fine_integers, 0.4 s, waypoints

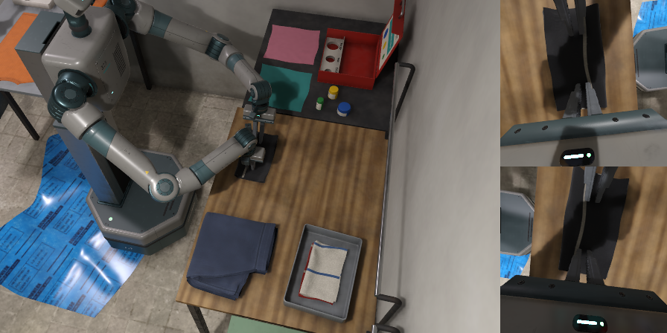R 658 -79 829, 1 21 -98, 100 0 0, 12. L 660 60 828, -1 -21 -98, -100 0 1, 12. Base. Camera 923 -1089 2436, -14 53 -84, 97 22 -2
65773,-7938,82879,-21171,-21120,-2248,1186,66003,5977,82843,21051,-21075,2182,1186,0,0,0

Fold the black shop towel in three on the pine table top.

65763,-7950,81610,-21182,-21117,-2252,1186,66018,5976,81582,21059,-21070,2194,1186,4,2,1
